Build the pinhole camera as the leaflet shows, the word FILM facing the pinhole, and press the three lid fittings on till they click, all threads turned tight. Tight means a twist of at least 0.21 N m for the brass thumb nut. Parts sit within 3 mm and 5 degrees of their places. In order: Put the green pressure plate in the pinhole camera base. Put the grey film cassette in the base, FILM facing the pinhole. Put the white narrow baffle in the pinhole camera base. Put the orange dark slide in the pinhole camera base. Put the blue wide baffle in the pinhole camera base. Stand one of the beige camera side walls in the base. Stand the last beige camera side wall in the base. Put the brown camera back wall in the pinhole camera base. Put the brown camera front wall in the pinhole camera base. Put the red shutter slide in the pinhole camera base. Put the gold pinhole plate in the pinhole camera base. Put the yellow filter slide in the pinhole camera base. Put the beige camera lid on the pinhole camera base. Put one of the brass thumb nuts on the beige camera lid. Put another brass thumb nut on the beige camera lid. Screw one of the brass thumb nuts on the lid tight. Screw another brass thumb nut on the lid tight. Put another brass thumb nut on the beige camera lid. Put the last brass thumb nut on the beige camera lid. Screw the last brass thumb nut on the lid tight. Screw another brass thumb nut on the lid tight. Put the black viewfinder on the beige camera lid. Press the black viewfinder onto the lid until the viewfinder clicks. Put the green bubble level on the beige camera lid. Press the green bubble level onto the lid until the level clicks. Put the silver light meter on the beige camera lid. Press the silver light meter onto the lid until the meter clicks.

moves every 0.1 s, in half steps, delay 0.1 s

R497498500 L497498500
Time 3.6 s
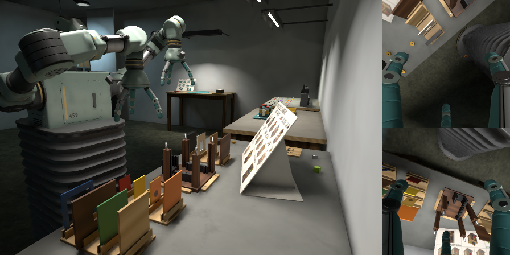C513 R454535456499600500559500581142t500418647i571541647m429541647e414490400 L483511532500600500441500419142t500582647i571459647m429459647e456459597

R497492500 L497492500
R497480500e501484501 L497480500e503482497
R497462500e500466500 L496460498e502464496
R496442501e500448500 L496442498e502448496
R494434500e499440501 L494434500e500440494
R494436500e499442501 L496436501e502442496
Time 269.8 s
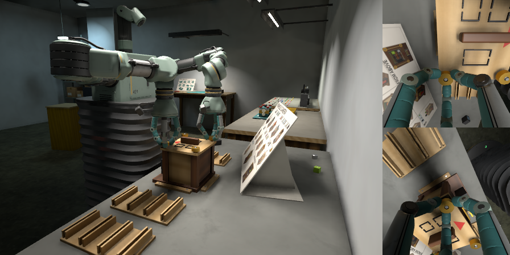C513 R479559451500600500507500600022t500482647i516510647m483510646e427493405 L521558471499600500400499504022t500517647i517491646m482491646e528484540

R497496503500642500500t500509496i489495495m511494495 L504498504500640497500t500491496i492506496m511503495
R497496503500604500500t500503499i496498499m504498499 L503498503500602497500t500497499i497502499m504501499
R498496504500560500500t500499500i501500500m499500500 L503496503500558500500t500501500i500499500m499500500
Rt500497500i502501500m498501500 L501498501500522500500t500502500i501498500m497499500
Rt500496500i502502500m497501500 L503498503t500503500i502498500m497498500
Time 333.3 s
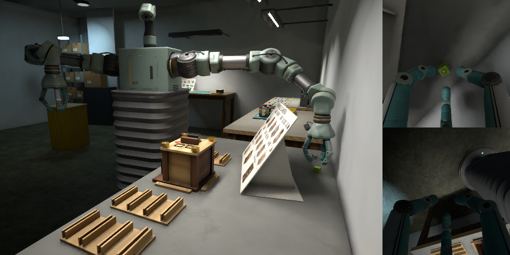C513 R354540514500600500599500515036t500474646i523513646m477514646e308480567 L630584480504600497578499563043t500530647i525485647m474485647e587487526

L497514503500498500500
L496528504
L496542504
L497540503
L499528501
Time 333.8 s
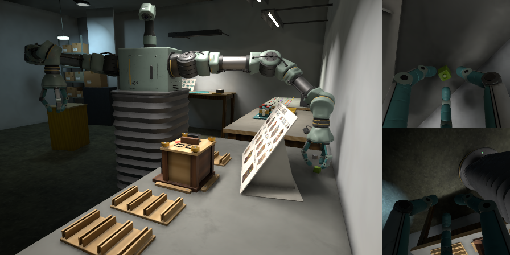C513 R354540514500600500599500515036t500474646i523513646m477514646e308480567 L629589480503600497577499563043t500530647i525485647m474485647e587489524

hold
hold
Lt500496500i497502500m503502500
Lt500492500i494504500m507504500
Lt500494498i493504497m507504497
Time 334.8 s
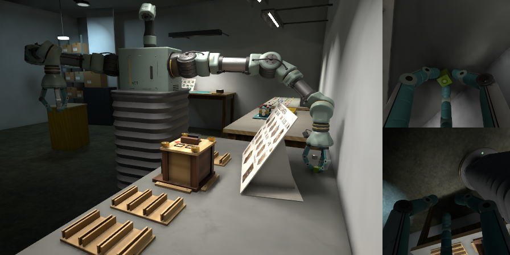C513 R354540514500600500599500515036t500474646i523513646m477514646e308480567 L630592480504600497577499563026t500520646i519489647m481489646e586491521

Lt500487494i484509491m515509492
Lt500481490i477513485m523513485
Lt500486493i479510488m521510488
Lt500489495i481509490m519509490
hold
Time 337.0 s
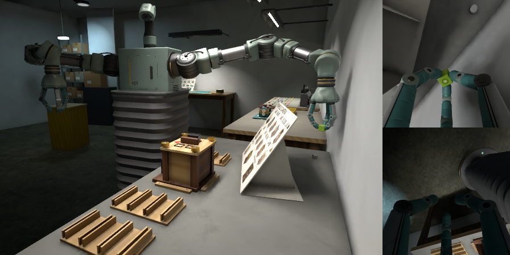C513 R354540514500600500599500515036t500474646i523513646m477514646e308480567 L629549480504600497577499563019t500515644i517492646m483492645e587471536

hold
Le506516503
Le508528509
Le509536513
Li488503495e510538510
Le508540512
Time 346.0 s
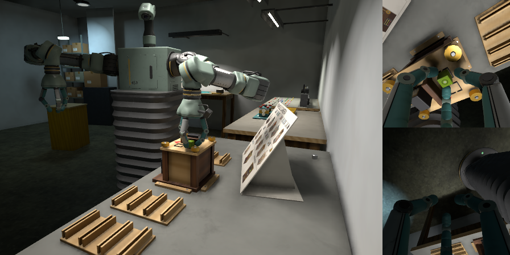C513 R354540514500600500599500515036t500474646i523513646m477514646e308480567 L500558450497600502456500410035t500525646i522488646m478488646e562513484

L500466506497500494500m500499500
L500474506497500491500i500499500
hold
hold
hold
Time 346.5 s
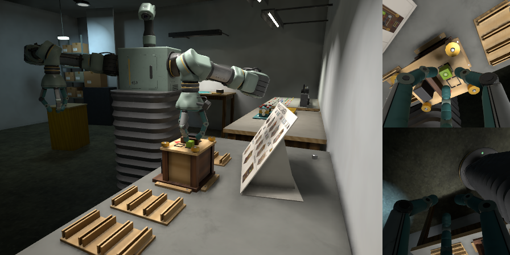C513 R354540514500600500599500515036t500474646i523513646m477514646e308480567 L500553450501600500456501410036t500526647i523487646m478487646e561510482

hold
Lt500495500i496502500m504502500
hold
Lt500494500i496502500m504502500
Lt500495500i496503500m504503500
Lt500495500i496503500m504502500
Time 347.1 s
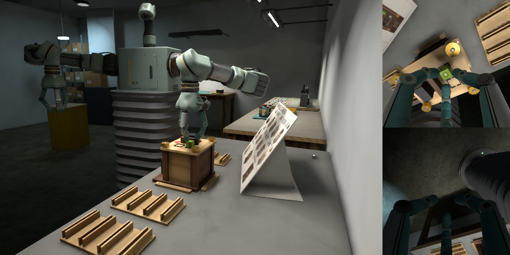C513 R354540514500600500599500515036t500474646i523513646m477514646e308480567 L500553450501600500456501410027t500520647i519489647m481489646e561510482

Lt500495500i496503500m504502500
Lt500495500i496502500m504502500
Lt500495500i496502500m504503500
Lt500495500i496502500m504503500
Lt500495500i495503500m504503500
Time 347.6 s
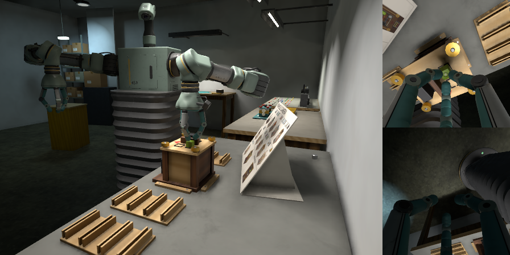C513 R354540514500600500599500515036t500474646i523513646m477514646e308480567 L500553450501600500456501410013t500513647i514492647m487492647e561510482

Lt500495500i495503500m504502500
Lt500495500i495503500m504502500
Lt500495500i495503500m504502500
Li495503500m504503500
L500502503i495503499m505503499
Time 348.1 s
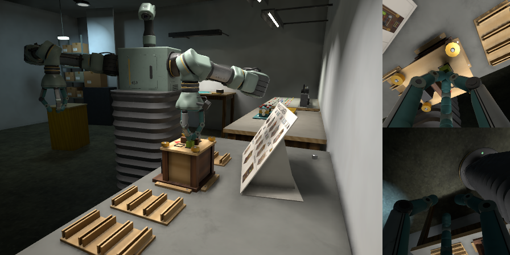C513 R354540514500600500599500515036t500474646i523513646m477514646e308480567 L500553450501600500456501410001t500506648i508495648m492495647e561510482

L501508504499500501500t500496498i495503497m504502498
L501516504t500494497i494504496m505503497
L503520503i494504496m505503497
L501526504t500487493i485509490m514509491
L503534503t500480488i476514482m523514483
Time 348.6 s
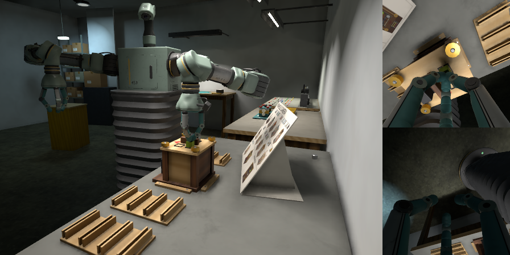C513 R354540514500600500599500515036t500474646i523513646m477514646e308480567 L500554451500600499456499410000t500505647i506496647m493495647e561511483

L501534501t500477485i473517478m526516478
L503534503t500478486m526516479
hold
hold
L504516504
L505496506t500480487i475517480m525516480
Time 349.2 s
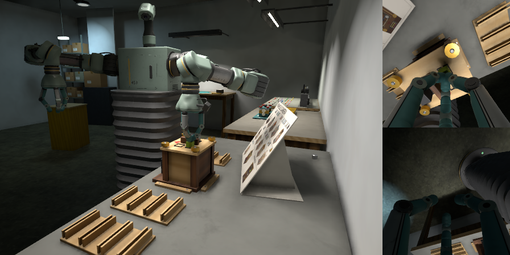C513 R354540515500600500599500515036t500474646i523513646m477514646e308480567 L500554450499600498456498410000t500504646i505495646m494495646e561511483

L518464508504492499500t500489492i484511487m515510487
L538430511501478499500t500509498i504500497m496499497
L569398518499458499500t500522500i518491500m483491500
L594386527499442499500t500522501i519490501m482490502e556424549
L616390534501434499500m485491503
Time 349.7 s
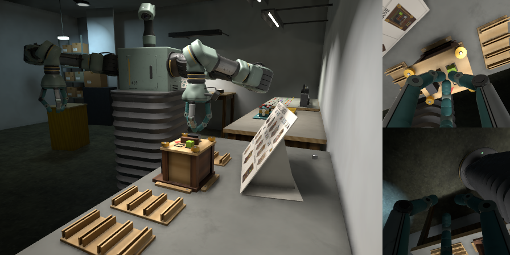C513 R354540514500600500599500515036t500474646i523513646m477514646e308480567 L507543452501600500470500405016t500518646i513493645m487493645e564505484

L626398535501432499500
L633410537501432499500
L636418540500432497500i501499500
L641428546500434497500
L644438552500434497500
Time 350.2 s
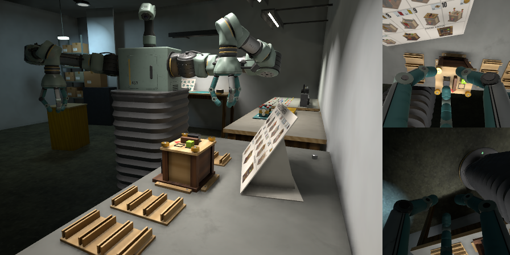C513 R354540514500600500599500515036t500474646i523513646m477514646e308480567 L535523459501600500520500402040t500528647i524486646m476486647e579490503

L647450557500434497500e540442624
L648460559500434497500e530440626
L649472560499434496500e520448618
L651482562499434496500e513464611
L649498566499434496500e509484601
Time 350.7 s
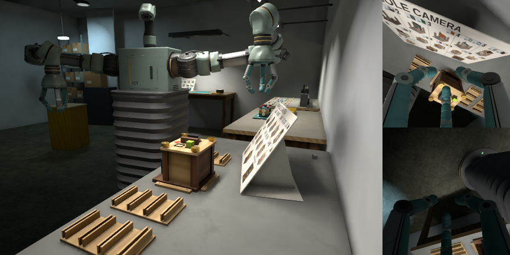C513 R354540514500600500599500515036t500474646i523513646m477514646e308480567 L566514471503600501563499423040t500528647i525486646m476486647e587478530

L648512567499434496500e505498591
L645528570499436496500
L641542571499436496500
L635556571499436496500
L628568572497438497500
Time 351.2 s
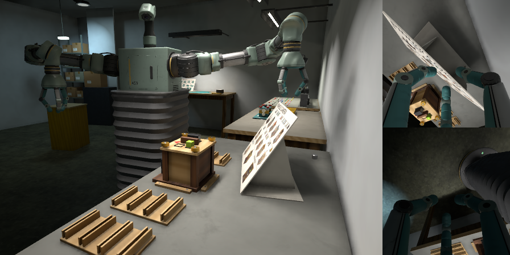C513 R354540514500600500599500515036t500474646i523513646m477514646e308480567 L598519485504600502592497461040t500528647i525486646m476486647e589478550

L621582571497440497500e501554545
L612592570497442497500e502562534
L604604567499444496500e500570530
L595612567499446496500e496574523
L588618565499448496500
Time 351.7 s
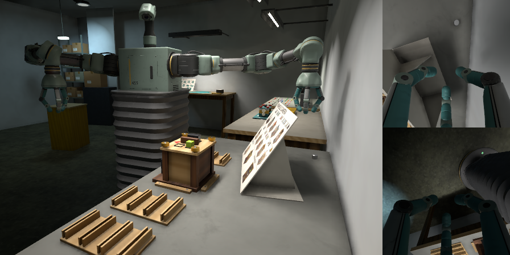C513 R354540514500600500599500515036t500474646i523513646m477514646e308480567 L623539499504600502600496504040t500528647i525486646m476486647e589488559

L579624563499450496500
L572632562499452496500
L564634560499454496500
L559632557497456497500
L552624550497460497500
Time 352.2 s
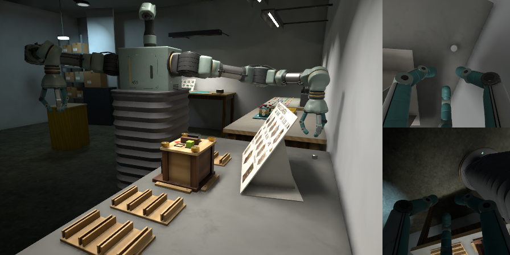C513 R354540514500600500599500515036t500474646i523513646m477514646e308480567 L639566512505600503592494539040t500528647i525486646m476486647e588504561

L540598540497468497500
L527568529499478496500
L514534517
L505514509
hold
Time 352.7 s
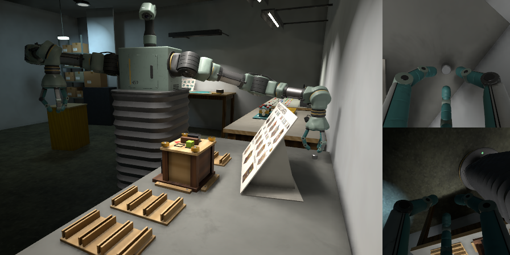C513 R354540514500600500599500515036t500474646i523513646m477514646e308480567 L646584519506600503583493556040t500528647i525486646m476486647e586515558

hold
hold
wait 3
L499494501
hold
hold
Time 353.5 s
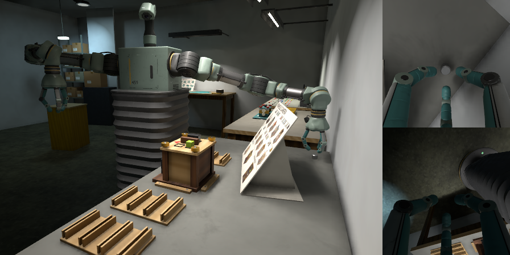C513 R354540514500600500599500515036t500474646i523513646m477514646e308480567 L646584519506600503583493556040t500528647i525486646m476486647e586516557

hold
hold
L500514506
L501528507499500501500
L500542508
L500540506
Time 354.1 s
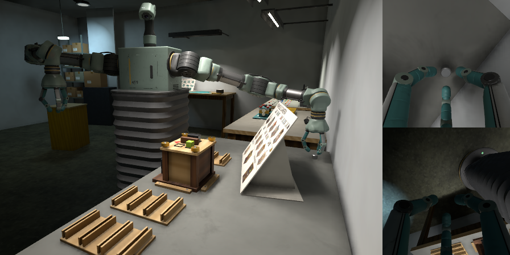C513 R354540514500600500599500515036t500474646i523513646m477514646e308480567 L646587519506600503583494556040t500528647i525486646m476486647e585517557

L500528503
L499514501
hold
Lt500495500i497502500m504502500
Li496502500m505503500
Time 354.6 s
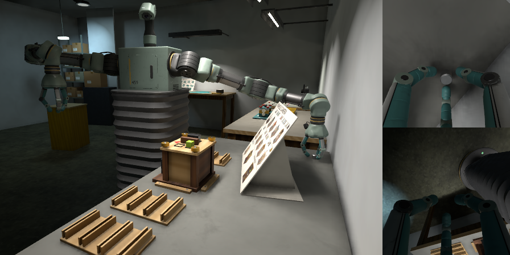C513 R354540514500600500599500515036t500474646i523513646m477514646e308480567 L646592519506600503583494556040t500528647i525486646m476486647e585520555

Lt500495500i496502500
L500496503t500495500i496502500m505503500
Lt500495500i496502500m505503500
Lt500495500i496502500m505503500
Lt500495500i496502500m505503500
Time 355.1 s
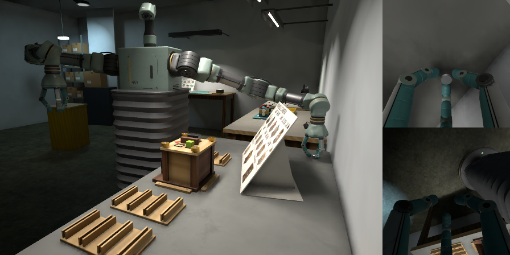C513 R354540514500600500599500515036t500474646i523513646m477514646e308480567 L646592519506600503583494556025t500520647i519489646m483490647e585520555

Lt500495500i496503500m505503500
Lt500500499i496503500m501500499
Lt500495497i494504497m507505496
Lt500486493i485509491m517510489
Lt500483492i482510488m521512487
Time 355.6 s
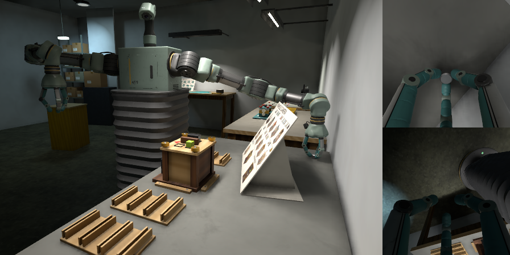C513 R354540514500600500599500515036t500474646i523513646m477514646e308480567 L646592519506600503583494556020t500518647i516491647m485491647e585520555

hold
Li483510490m519512489
hold
hold
L499480501
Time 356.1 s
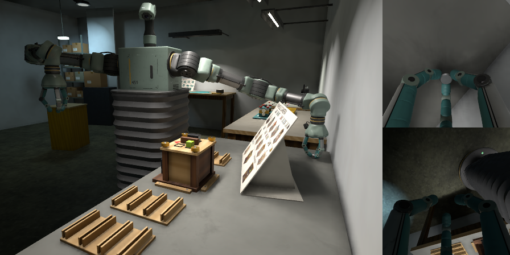C513 R354540514500600500599500515036t500474646i523513646m477514646e308480567 L646592519506600503583494556018t500517646i515491646m486491647e585520555

L497460500
L486424488
L471394475500502500500e512450533
L459368462500504500500e513434532
L452358455500506500500t500484492i482511489m520513487e512430522
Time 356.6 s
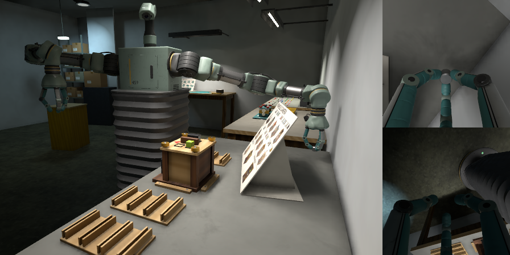C513 R354540514500600500599500515036t500474646i523513646m477514646e308480567 L644580517506600503583494556018t500517646i515491646m486491647e586514559

L445354450500506500500t500482491i479512487m522515485e512424510
L438356448499506501500t500480489i477513485m524516483
L428364447499506501500t500479489i476514484m526516482
L421368448499508501500
L411376446501508501500
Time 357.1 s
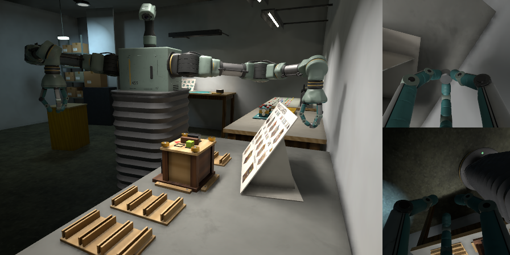C513 R354540514500600500599500515036t500474646i523513646m477514646e308480567 L632550505507600502585494552018t500517646i515491646m486492646e588499562

L403382446501510501500e503442480
L391392445501510501500
L386400445499510501500
L376412446499510501500e500444467
L370420446499510501500
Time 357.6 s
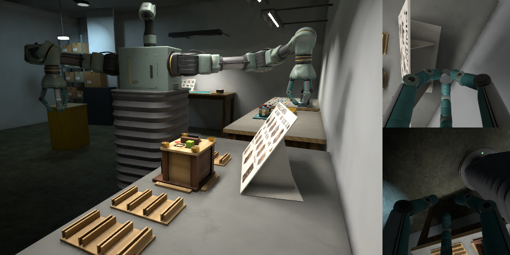C513 R354540514500600500599500515036t500474646i523513646m477514646e308480567 L610526493507600502589493546017t500517646i515491646m486492646e589486559

L362432449501510501500e497448450
L357442450501510501500m525517482
L353456451501512501500e498470431
L350466451499512501500e497484418
L349478452499512501500e493488405
